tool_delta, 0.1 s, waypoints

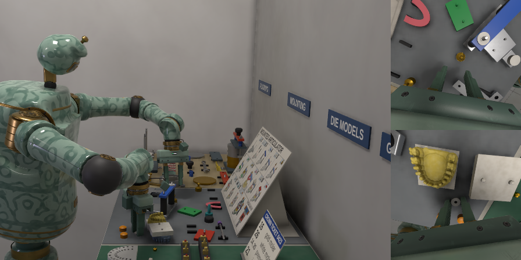R -159 562 1295, 0 100 0, 55 0 -83, 23. L -66 507 1607, 6 98 -19, -95 0 -31, 40. Base. Camera 1426, 1 19 98, 100 -3 0

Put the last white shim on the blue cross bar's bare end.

R500500502500501499491 L500500499500499500500 B500500500
